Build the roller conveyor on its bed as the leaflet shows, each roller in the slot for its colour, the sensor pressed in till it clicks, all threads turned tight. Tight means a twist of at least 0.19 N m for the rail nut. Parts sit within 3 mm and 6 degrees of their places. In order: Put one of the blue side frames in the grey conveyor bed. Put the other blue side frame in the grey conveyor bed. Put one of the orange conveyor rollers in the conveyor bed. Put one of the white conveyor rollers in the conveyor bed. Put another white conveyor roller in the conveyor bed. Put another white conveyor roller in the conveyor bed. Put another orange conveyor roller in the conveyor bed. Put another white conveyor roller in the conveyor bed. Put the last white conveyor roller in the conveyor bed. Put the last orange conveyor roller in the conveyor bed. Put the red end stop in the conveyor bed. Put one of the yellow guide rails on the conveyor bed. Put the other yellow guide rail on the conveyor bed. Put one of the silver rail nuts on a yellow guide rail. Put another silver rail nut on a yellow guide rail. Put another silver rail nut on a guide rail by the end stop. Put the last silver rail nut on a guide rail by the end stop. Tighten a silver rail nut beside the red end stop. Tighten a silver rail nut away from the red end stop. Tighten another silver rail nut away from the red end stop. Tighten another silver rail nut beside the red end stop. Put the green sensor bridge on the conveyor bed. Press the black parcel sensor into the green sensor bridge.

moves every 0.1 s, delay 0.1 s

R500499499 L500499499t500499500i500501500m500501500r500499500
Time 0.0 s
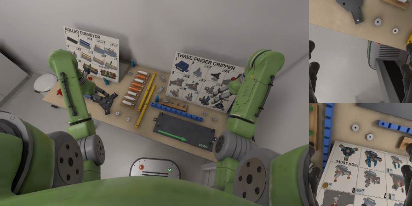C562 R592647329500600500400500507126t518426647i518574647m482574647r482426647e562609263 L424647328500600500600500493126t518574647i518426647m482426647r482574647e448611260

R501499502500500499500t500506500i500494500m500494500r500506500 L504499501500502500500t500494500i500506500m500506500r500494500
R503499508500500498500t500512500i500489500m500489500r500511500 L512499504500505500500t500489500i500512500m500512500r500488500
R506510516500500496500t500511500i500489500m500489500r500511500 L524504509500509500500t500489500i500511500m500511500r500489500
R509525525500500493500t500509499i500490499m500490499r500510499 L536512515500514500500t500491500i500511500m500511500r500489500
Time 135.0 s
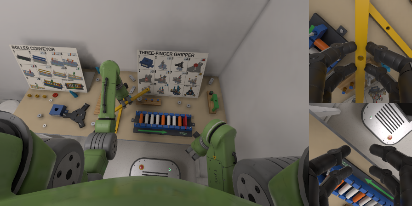C562 R549665273500600500424500435026t518479646i518521647m482521646r482479646e554624200 L460673337507599490443512581010t518513646i518487646m482487646r482514646e454628268

L564505490497525499500
L564505492498523499500
L565505492498522499500
L563506492498520498500
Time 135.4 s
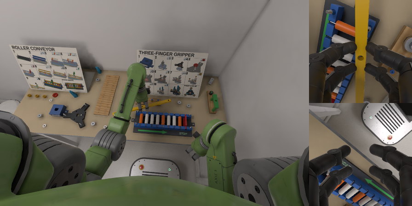C562 R549665273500600500424500435026t518479646i518521647m482521646r482479646e554624200 L486675333502599485476515596010t518513646i518487646m482487646r482514646e461627271

L559507493498518498500
L547509495498514498500
L534510496499510498500
L518508498500505498500
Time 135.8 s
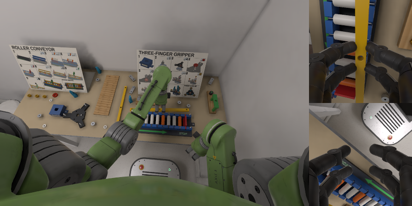C562 R549665273500600500424500435026t518479646i518521647m482521646r482479646e553624200 L510679330498598481501519598010t518513646i518487646m482487646r482514646e471626277

L506503499
Le500489500
hold
hold
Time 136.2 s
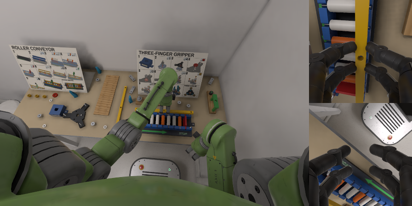C562 R549665273500600500424500435026t518479646i518521647m482521646r482479646e553624200 L514681330499598481506519598010t518513646i518487646m482487646r482514646e473627278

L499499499502500500500
L499499499503501500500
L500499498504501500500
L500500498504501499500m500523489
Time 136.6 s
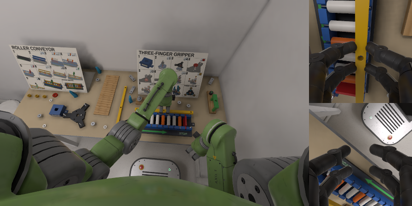C562 R549665273500600500424500435026t518479646i518521647m482521646r482479646e553624200 L514681330499598483506517598010t518513646i518487646m482487646r482514646e473627276

L499501498504500499500
L499501498503500500500
Re500501500 L499504499e498496496
L500507499501500500500
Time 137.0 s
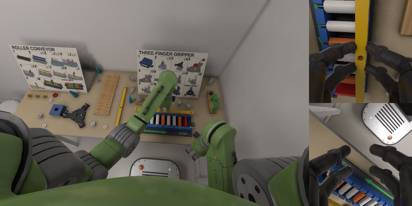C562 R549665273500600500424500435026t518479646i518521647m482521646r482479646e553624200 L514681330499599488507512599010t518513646i518487646m482487646r482514646e472629274

L500508499
L499508499
L499509500
L499511499
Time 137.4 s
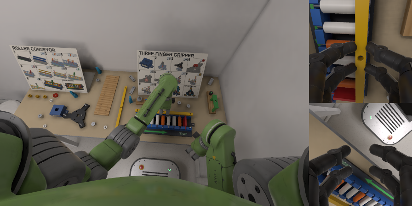C562 R549666273500600500424500435026t518479646i518521647m482521646r482479646e553625200 L514685330499599489507511599010t518513646i518487646m482487646r482514646e471629273

L500511499
L499509499
L500505499
hold
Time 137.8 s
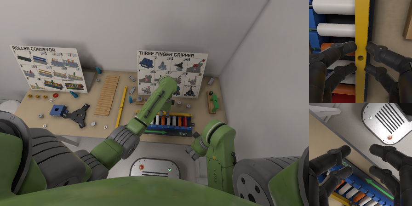C562 R549666273500600500424500435026t518479646i518521647m482521646r482479646e553625200 L514690330499599489507511599010t518513646i518487646m482487646r482514646e471631273

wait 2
L499501499t500491496i500512495m500512495r500487495
Lt500501500i500501500m500501500r500499500
Li500499500m500499500r500501500
Lt500501500i500499500m500499500r500501500
Lt500501500i500498500m500498500r500501500
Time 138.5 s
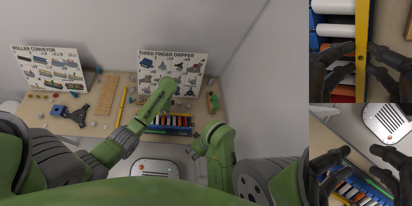C562 R549666273500600500424500435026t518479646i518521647m482521646r482479646e553625200 L514690330499599489507511599014t518515646i518485646m482486646r482516646e471631273

Lt500502500i500498500m500498500r500502500
Lt500503500i500498500m500498500r500503500
Lt500501500r500502500
Lt500501500i500498500m500498500
Lt500501500i500498500m500498500r500501500
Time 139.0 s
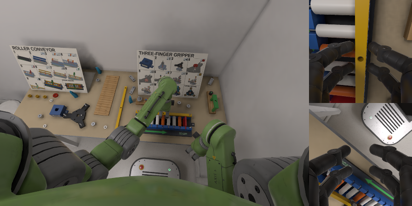C562 R549666273500600500424500435026t518479646i518521647m482521646r482479646e553625200 L514691329499599489507511599019t518518646i518483646m482483646r482518646e471631273

L500493500i500498500m500498500
L500484500
L496477500500498500500
L489476501500494501500
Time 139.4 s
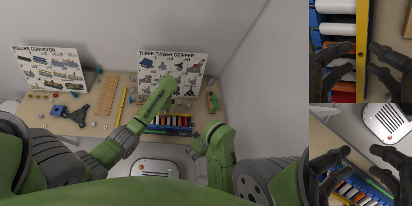C562 R549666273500600500424500435026t518479646i518521647m482521646r482479646e553625200 L514687330499599489507511599022t518519646i518481646m482481646r482519646e471630273

L477479504501487501500
L463483507502477502500
L453487510502470503500
L447492511502467503500
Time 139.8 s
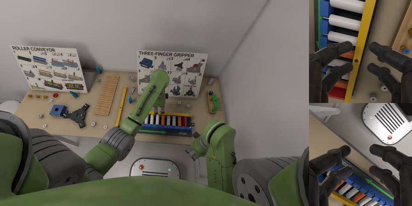C562 R549666273500600500424500435026t518479646i518521647m482521646r482479646e553625200 L503678332500600492482508598022t518519646i518481646m482481646r482519646e467628271

L446497511502466503500
L446501511502465503500
L446503511502465503500
L446505511502465502500
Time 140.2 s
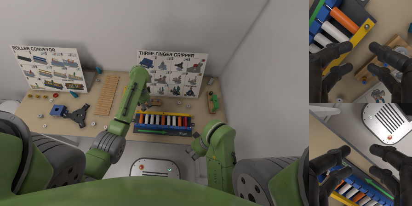C562 R549666273500600500424500435026t518479646i518521647m482521646r482479646e553625200 L481678337500600494437505577022t518519646i518481646m482481646r482519646e460627268

L446507511503465502500
L446508511503465502500
L448510510503467502500
L452515510502469501500
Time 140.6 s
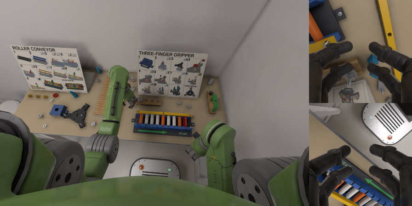C562 R549666273500600500424500435026t518479646i518521647m482521646r482479646e553625200 L458680341501600498407501537022t518519646i518481646m482481646r482519646e454628267

L462520508502476501500
L476524505502485501500
L489520502501493501500
L497511500
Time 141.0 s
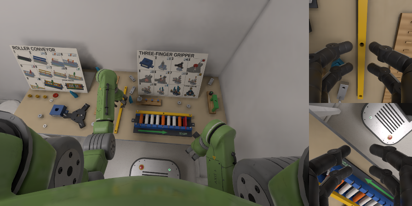C562 R549665273500600500424500435026t518479646i518521647m482521646r482479646e554625200 L444689344501600499400501507022t518519646i518481646m482481646r482519646e451630268

hold
hold
hold
hold
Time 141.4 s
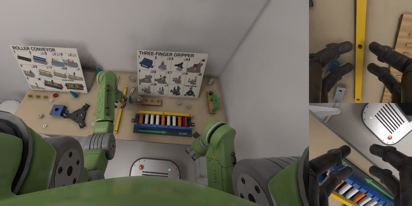C562 R549666273500600500424500435026t518479646i518521647m482521646r482479646e554625200 L444691344500600500400500507022t518519646i518481646m482481646r482519646e451630268

hold
L501500500
hold
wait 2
L500511498501500500500
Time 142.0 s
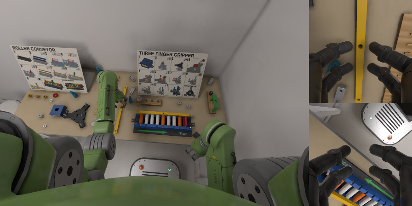C562 R549666273500600500424500435026t518479646i518521647m482521646r482479646e554625200 L444691344500600500400500507022t518519646i518481646m482481646r482519646e451630268

L501523498501501500500
L501528498e500512497
L500523499
L500514499
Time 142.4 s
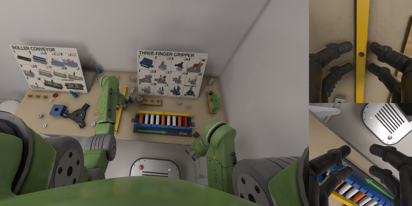C562 R549665273500600500424500436026t518479646i518521647m482521646r482479646e554625200 L445699344500600500400500508022t518519646i518481646m482481646r482519646e451632268

L500504500
hold
hold
Lt500498500i500502500m500502500r500498500
Lt500496500i500504500m500504500r500496500
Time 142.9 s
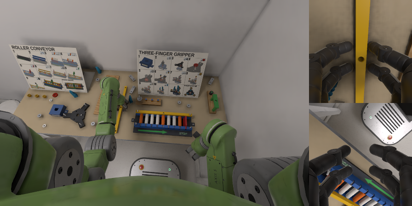C562 R549664273500600500424500435026t518479646i518521647m482521646r482479646e554625200 L444701344500600500400500508022t518519646i518481646m482481646r482519646e451634267

Lt500496500r500496500
Lt500496500i500504500m500504500r500496500
Lt500496500i500504500m500504500r500496500
Lt500501500i500504500m500504500r500495500
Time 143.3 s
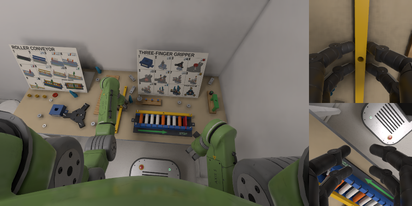C562 R549664273500600500424500435026t518479646i518521647m482521646r482479646e554625200 L444701344500600500400500508013t518515647i518485647m482485647r482515647e451634267

Lt500494498i500509497m500508497r500491497
Lt500487495i500518492m500518492r500482492
L500498499t500481491i500525487m500525487r500475486
L500490499
L500479499t500483492r500476488
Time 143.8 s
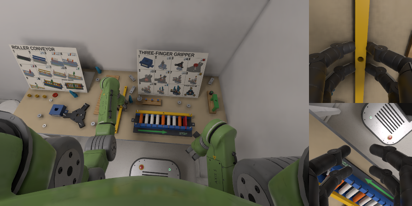C562 R549664273500600500424500435026t518479646i518521647m482521646r482479646e554625200 L445701344500600500400500508010t518513646i518487646m482487646r482513646e451634267

L502467499500501500500t500484492r500477488
L505459497500503500500
L512456494500508500500
L520457489500513500500
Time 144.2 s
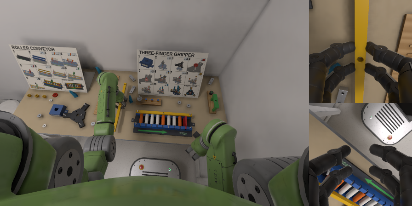C562 R549664273500600500424500435026t518479646i518521647m482521646r482479646e554625200 L445689344500600501400500509010t518513646i518487646m482487646r482513646e451631266

L529464484499519500500
L537471480499525500500
L544480477499529500500
L549487475499532500500
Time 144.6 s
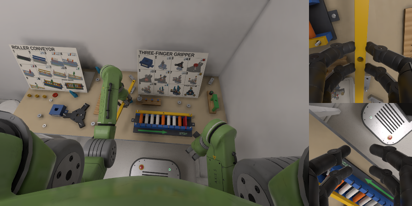C562 R549664273500600500424500435026t518479646i518521647m482521646r482479646e554625200 L457674338500600501406499534010t518513646i518487646m482487646r482513646e454626262

L551495474499533500500
L551499474499533499500
L550504474498533499500
L550506474499533499500
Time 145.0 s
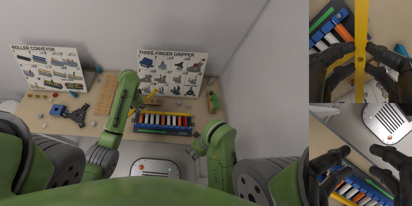C562 R549664273500600500424500435026t518479646i518521647m482521646r482479646e553625200 L474671329499600501427498568010t518513646i518487646m482487646r482513646e456626256

Re500499500 L550508474499533499500e505509497
L550508474499533499500
L548510474499532500500
L545511477500530499500
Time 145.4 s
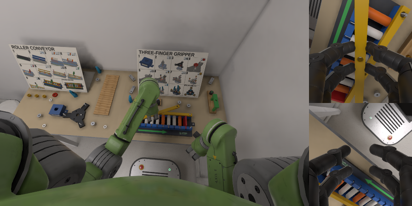C562 R549664273500600500424500435026t518479646i518521647m482521646r482479646e554624200 L498673318500600500471500596010t518513646i518487646m482487646r482513646e458628254

L534516482500523499500
L522517488499515499500
L510512494
L503504498500502499500
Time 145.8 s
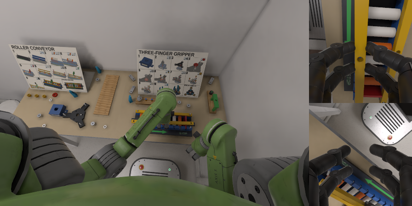C562 R549664273500600500424500435026t518479646i518521647m482521646r482479646e553624200 L512679310499600500505500600010t518513646i518487646m482487646r482513646e461631255

hold
hold
hold
hold
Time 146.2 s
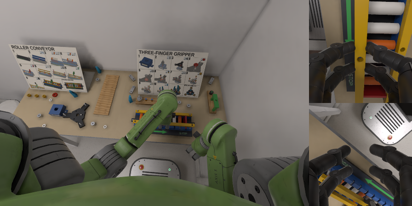C562 R549664273500600500424500435026t518479646i518521647m482521646r482479646e553624200 L513680310500600500506500600010t518513646i518487646m482487646r482513646e461631255

L500503500499500500500
L499506500498500499500
L499507500
L499506500
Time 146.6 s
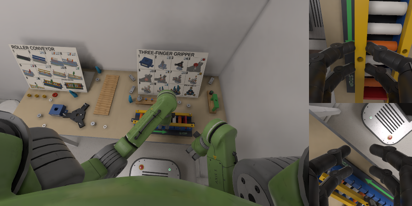C562 R549664273500600500424500435026t518479646i518521647m482521646r482479646e553624200 L513682310501600498506502600010t518513646i518487646m482487646r482513646e461632255

L500507499
L500508499
L500509500
L499511500
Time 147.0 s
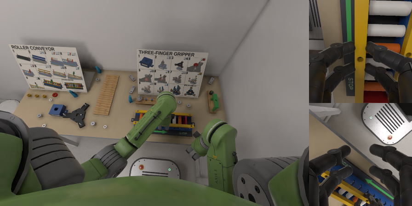C562 R549664273500600500424500435026t518479646i518521647m482521646r482479646e553624200 L513685310501600498506502600010t518513646i518487646m482487646r482513646e461633255

L499511500
L500508499
L500504499
hold
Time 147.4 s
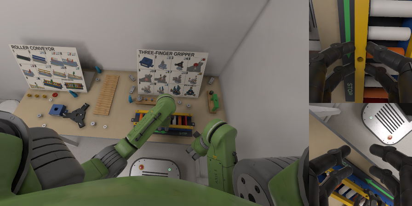C562 R549664273500600500424500435026t518479646i518521647m482521646r482479646e553624200 L513689310501600498506502600010t518513646i518487646m482487646r482513646e461634254

hold
Lt500492497i500513495m500513495r500488496
Lt500499500i500501500m500501500r500499500
Lt500501500i500499500m500499500r500501500
Lt500501500i500499500m500499500
Lt500502499i500498499m500498499r500501499
Lt500502500i500498500m500498500r500502500
Lt500509500i500491500m500492500r500509500
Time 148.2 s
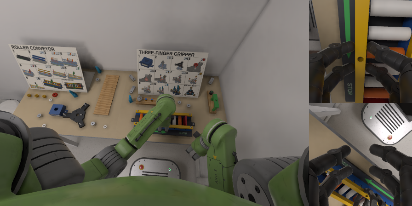C562 R549664273500600500424500435026t518479646i518521647m482521646r482479646e553624200 L513689310501600498506502600016t518516646i518484646m482484646r482515646e460634254

L499500500r500509500
Lm500494500
hold
L500495500
